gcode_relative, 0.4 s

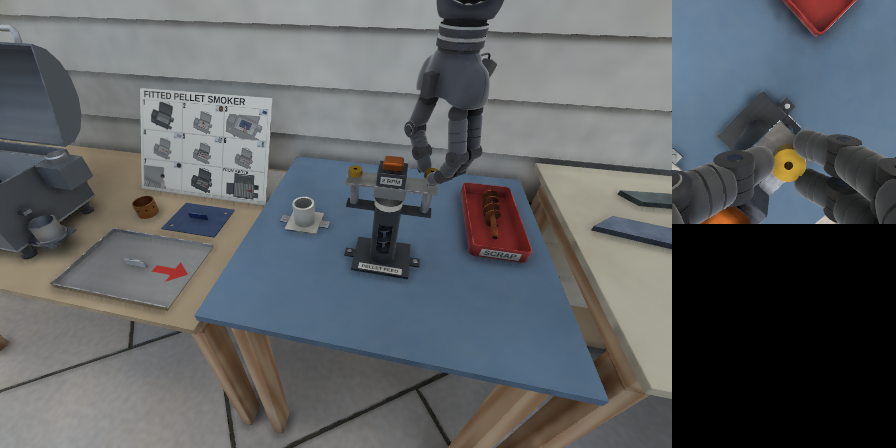R 623 51 236, 0 -1 -100, -62 -78 1, 14, tips 0 -18 176, 15 16 178, -15 19 178. Base. Camera 134 29 508, 70 29 -65, 37 -93 0

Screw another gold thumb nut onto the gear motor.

G91 G1 X0.8 Y0.3 Z-3.0 A0.1 B-0.2 C0.0 S0.0
